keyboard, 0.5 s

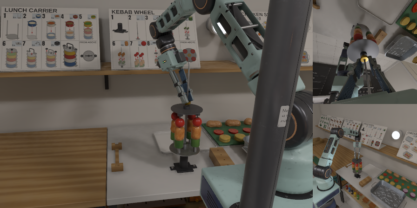R 120 290 933, 37 87 -32, 65 0 76, 26. Base. Camera 603, 0 32 95, 100 -1 0

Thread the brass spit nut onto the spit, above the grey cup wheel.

> z13
